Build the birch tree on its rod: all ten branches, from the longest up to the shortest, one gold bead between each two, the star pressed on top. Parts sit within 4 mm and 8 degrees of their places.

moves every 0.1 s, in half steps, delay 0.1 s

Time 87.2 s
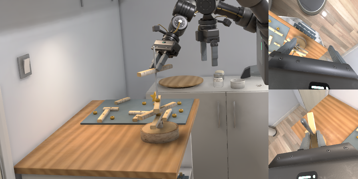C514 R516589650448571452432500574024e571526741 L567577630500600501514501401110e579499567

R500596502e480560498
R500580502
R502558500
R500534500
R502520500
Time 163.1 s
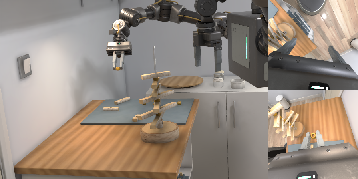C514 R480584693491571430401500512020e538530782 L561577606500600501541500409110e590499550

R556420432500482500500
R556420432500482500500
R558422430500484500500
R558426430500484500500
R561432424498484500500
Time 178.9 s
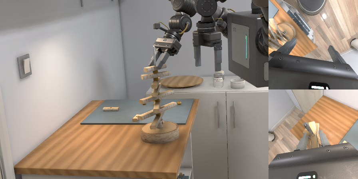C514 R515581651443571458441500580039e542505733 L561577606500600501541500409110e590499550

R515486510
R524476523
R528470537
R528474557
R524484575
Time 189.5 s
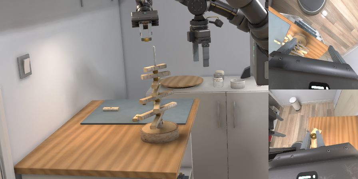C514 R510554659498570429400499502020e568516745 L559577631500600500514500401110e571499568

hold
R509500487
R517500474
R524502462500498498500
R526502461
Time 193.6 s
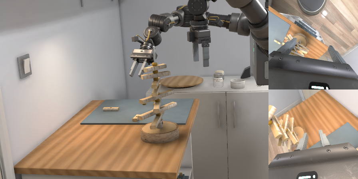C514 R495598693455570445423500563039e566543779 L559577631500600501514500401110e571499568

R467544561502540500500
R467544559502540500500
R467544559500540500500
R467544561500542500500
R467544561500540500500
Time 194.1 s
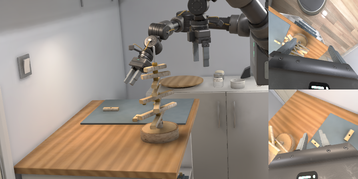C514 R486610709439571464450500586039e566550782 L559577630500600501514500401110e571499568

R467544563500540500500
R467546563500540500500
R465546565502542500500
R465546565502540500500
R464548566500540500500
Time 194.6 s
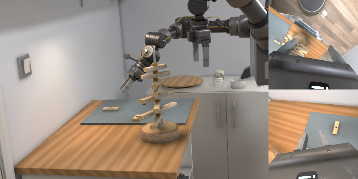C514 R476623726430571490487500599039e564559779 L559577630500600500514500401110e571499568

R464552570500540500500
R462554574500540502500
R459556576502540500500
R462550568502532500500
R470540555500522500500
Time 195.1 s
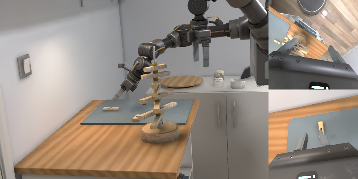C514 R466636744431571514520500598039e562568771 L559577631500600500514500401110e571499568

R479530542500512502500
R487516527
R495508511
hold
hold
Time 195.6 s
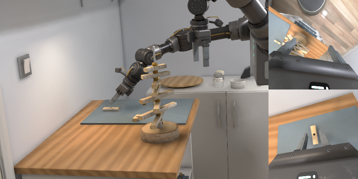C514 R463641751431571518525500597039e562572770 L559577631500600500514500401110e571499568

hold
hold
hold
R494514503
R485528504500502500500
R485538504
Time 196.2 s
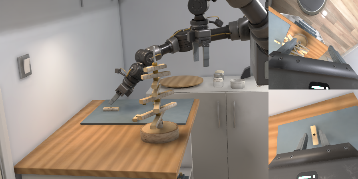C514 R461643751431571518526500597039e561574767 L559577631500600500514500401110e571499568

R488538503
R492528503
R498518502
hold
hold
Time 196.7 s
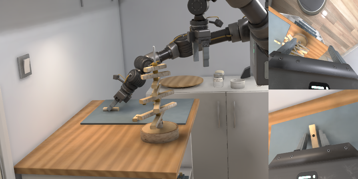C514 R460650752432571518526500597039e561578763 L559577630500600501514500401110e571499568

hold
R500500500500500500461
hold
hold
hold
hold
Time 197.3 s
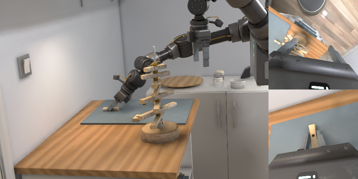C514 R459650752431571518526500597024e561578763 L559577630500600501514500401110e571499568

hold
R500476498
R503452494
R512430481500494500500e497444526
R524424464500488498500e501440530
R534416449500484498500
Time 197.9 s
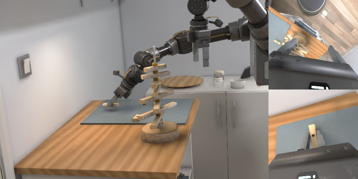C514 R461640749431570517523500597024e561569768 L559577630500600501514500401110e571499568

R539416436500480500500
R544418428500476500500
R544420426500474500500
R545418424500472498500
R547418425500472498500
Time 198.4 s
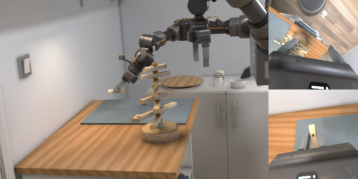C514 R472619732429570503504500600024e563555775 L559577630500600501514500401110e571499568

R547418423500472498500
R547418421500470500500
R547420421498470500500
R547420423498470500500
R547418423500468498500e508442487
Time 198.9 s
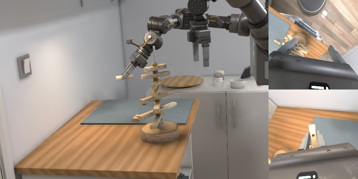C514 R484598713430570485479500598024e564543776 L559577630500600501514500401110e571499568

R547418423500468498500
R547420423500470500500
R547418423500470500500
R547418425500472500500
R549420423500472498500
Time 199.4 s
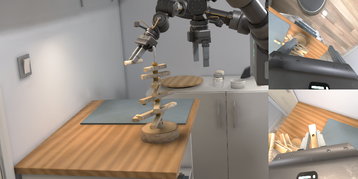C514 R496577694437571468454500589024e567529770 L559577630500600501514500401110e571499568

R549424423500474500500
R549424421500474500500
R551430417498476500500
R553440417498478500500
R548458427500484500500
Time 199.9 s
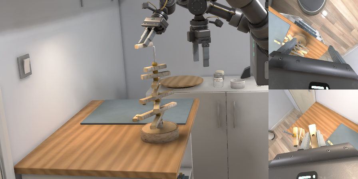C514 R509558674446571454435500576024e569518760 L559577630500600500514500401110e571499568

R539476438500490500500
R527490455500494500500
R517498474
R507500489
hold
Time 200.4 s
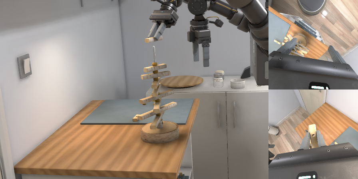C514 R517554661449571451430500572024e569515753 L559577630500600501514501401110e571499568

hold
hold
hold
R498500486
R495500469
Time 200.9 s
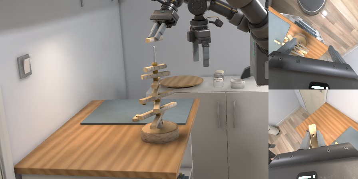C514 R517554660449571451430500572024e569515752 L559577630500600501514500401110e571499568

R493500455
R493502453
R494508463
R496512477
R499518492
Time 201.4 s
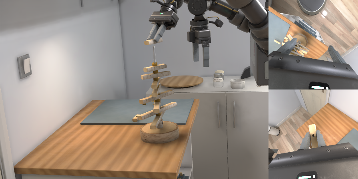C514 R515556650449571451430500572024e569515742 L559577630500600501514501401110e571499568

R500522500
R500530502
R500536500
R500548500
R500556500
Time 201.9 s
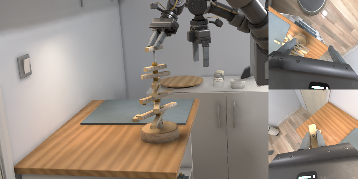C514 R515562650449571451430500572024e567519743 L559577630500600501514500401110e571499568

R500554502
R500542502
R502528500
R502514500
R500504500e502496500
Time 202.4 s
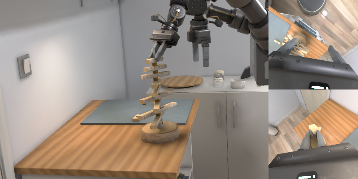C514 R515573650449571451430500572024e564526744 L559577630500600501514500401110e571499568

R500500500
hold
hold
R500500500500500500515
hold
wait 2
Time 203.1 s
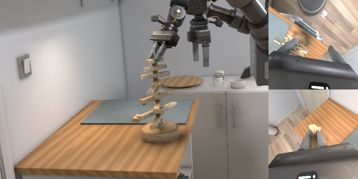C514 R515574650449571451430500572036e564525744 L559577630500600501514500401110e571499568

hold
hold
R507494507
R516482516
R522472535
R520470557500502500500
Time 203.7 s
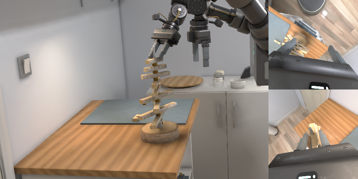C514 R517571652449571451430500572039e564524746 L559577630500600501514501401110e571499568

R509478581500504500500
R495494602500508500500
R484520609500510498500
R480546604500512498500
R482562587500512500500
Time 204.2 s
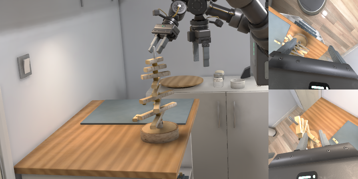C514 R517570675446571454435500576039e567523764 L559577631500600501514501401110e571499568

R486568569500510500500
R491558547
R494544532
R498528518500502500500
hold
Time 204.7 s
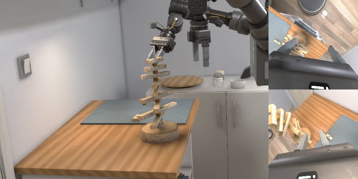C514 R514585689444571457439500579039e567535778 L559577630500600501514501401110e571499568

hold
hold
B496500500
B487500500
B478500500
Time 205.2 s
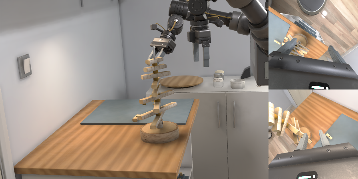C514 R515586689444571457440500580039e569536778 L560578630501600500515500401110e573499567

B479500499
hold
hold
hold
hold
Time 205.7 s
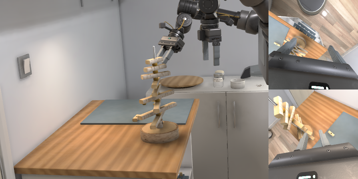C514 R521586688443571457440500580039e575536777 L566577629500600501514500401110e578499567

hold
hold
hold
hold
hold
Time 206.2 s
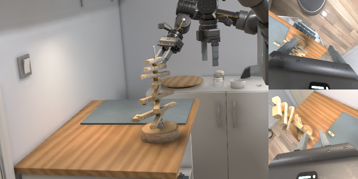C514 R522585688443570457440500580039e575536777 L567577629500600501514501401110e578499566

B498500500
B490500500
B480500500
B477500499
B485500499
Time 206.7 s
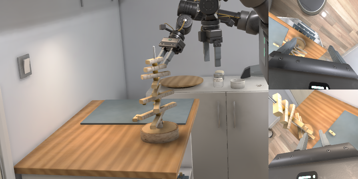C514 R527586686444571457439500580039e581536776 L573577627500600501515500401110e585499565

hold
hold
hold
hold
hold
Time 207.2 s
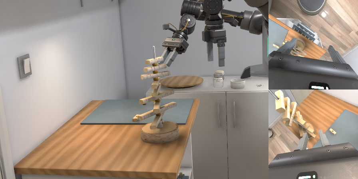C514 R527586687444571457440500580039e582536776 L573578628501600500514500401110e585499565

hold
hold
hold
hold
B507500500
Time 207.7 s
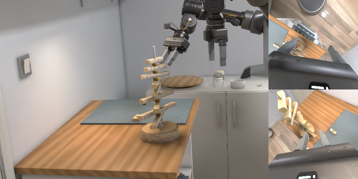C514 R528586686444571457440500580039e582536776 L573577627500600501514500401110e586499565

B517500500
B523500500
B518500501
hold
hold
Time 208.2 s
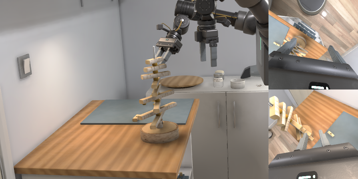C514 R519587688444571457440501580039e574536777 L564578629501600500515500401110e578499566

hold
hold
hold
R490506503
hold
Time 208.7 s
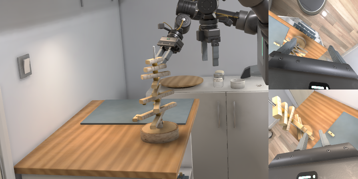C514 R521586688444571457440500580039e574536777 L566577629500600501514500401110e578499566

hold
hold
hold
B501500500
B508500500
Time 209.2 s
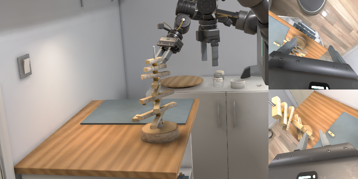C514 R521585688443570457440500580039e574536777 L567577629500600501514501401110e578499566

B519500500
B524500500
B516500501
hold
hold
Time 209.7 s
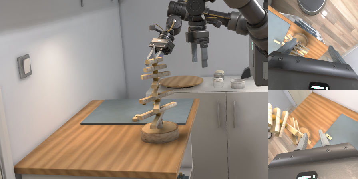C514 R512587690444571457440501580039e567536779 L557578631501600500515500401110e571499568

hold
hold
hold
hold
hold
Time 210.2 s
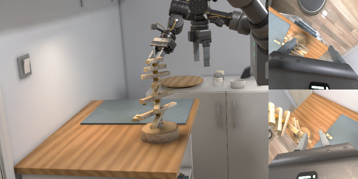C514 R513586689444571457440500580039e567536779 L559577630501600500515500401110e571499568

hold
hold
B495500500
B485500500
B477500500
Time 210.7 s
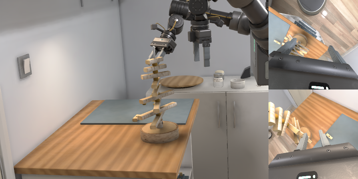C514 R515586689444571457440500580039e570536778 L560578630501600500515500401110e574499567

B480500500
hold
hold
hold
hold
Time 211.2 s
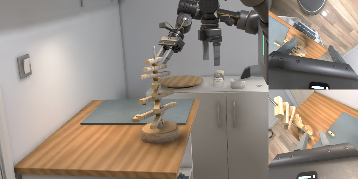C514 R521586688444571457440500580039e575536777 L566577629500600501515500401110e579499566

hold
hold
hold
hold
hold
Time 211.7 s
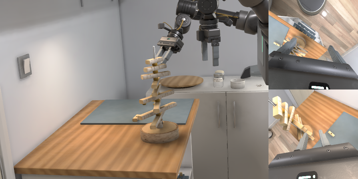C514 R522585687443570457439500580039e574536777 L567577629500600501515501401110e579499566

hold
R498506514500498500490
R496512532500494500500
R488522553500490500500
R480528568500486500500
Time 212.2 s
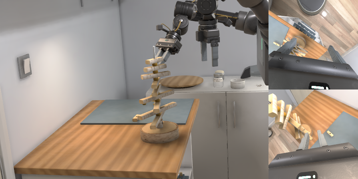C514 R520587691445571456437500578029e575538780 L567577628500600501515501401110e579499566

R477536582500484500500
R478540588500480500500
R478542592500478500500
R478540592500476500500
R476540594498476500500
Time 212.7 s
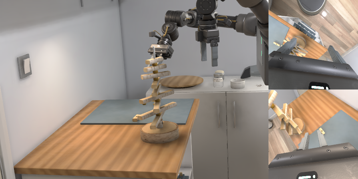C514 R514598715454571446424500565029e585551800 L567577629500600501515501401110e579499566

R476540592498476500500
R476542594500474500500
R476540592500474502500
R476542594500474500500
R475542596502476500500
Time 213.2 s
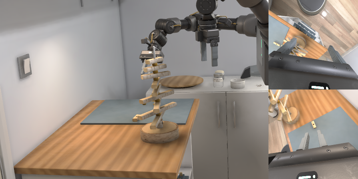C514 R507609739468570437411500546029e589556806 L567577629500600501515501401110e579499566

R476540592502476500500
R476544592500476500500
R478550588500478500500
R483558585500480500500
R493574568502482500500
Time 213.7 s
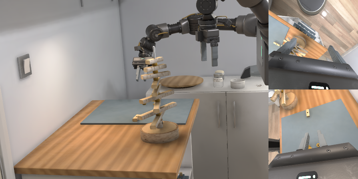C514 R501621762481570431404501527029e580557794 L567577629500600500515500401110e579499566

R501586546502484500500
R510584523502490500500
R513572508
R512548499
R508532497
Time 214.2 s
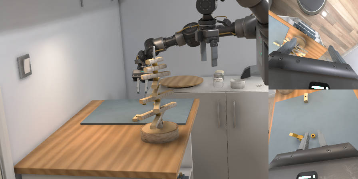C514 R503638769486571430402500519029e576568787 L566577629500600500515500401110e579499566

R504512498
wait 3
R500500500
hold
hold
R499514494
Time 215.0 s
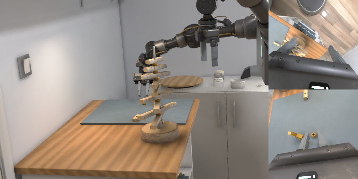C514 R504641768486571431402500520029e577570788 L567577629500600501515500401110e579499566

R500530486
R500540484
R499540488
R501530492
R501518494
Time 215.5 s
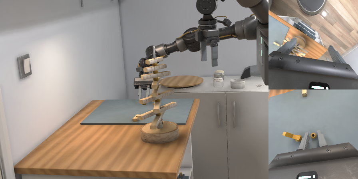C514 R504649765486571431402500520029e576577785 L566577629500600501515500401110e579499566

hold
hold
hold
R500500502500500500471
hold
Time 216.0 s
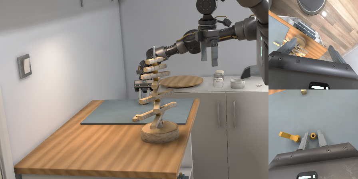C514 R504650765486571431402500520029e576577784 L567577629500600501515500401110e579499566

hold
hold
hold
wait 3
R502478500
R500452498
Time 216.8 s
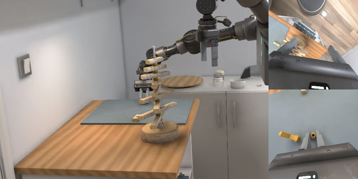C514 R504650765486571431402500520020e576577784 L566577629500600501515500401110e579499566

R498426496
R499414488
R494402477
R492398465
R488400448498500500500
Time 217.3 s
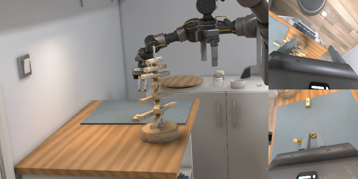C514 R502627761486571431402500520020e578559792 L567577629500600500515500401110e579499566

R485406440500502500500
R481412432500502500500e490454479
R480416427500502500500
R479418421498502500500
R478418423
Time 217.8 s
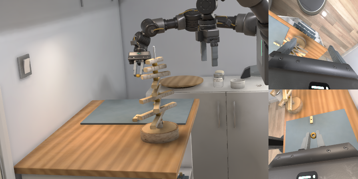C514 R498604743484571431402500522020e576547786 L566577629500600500515500401110e578499566

R480420423500502500500
R480418423500504500500
R478418423
R478420425500504500500
R478420423
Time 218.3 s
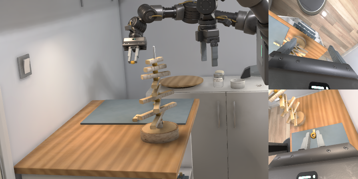C514 R493584724483571431403500524020e573536773 L567577629500600500515500401110e578499566

R480418423
R483420422500502502500
R487422420500504502500e494468411
R495428415e497470415
R504434410500504500500
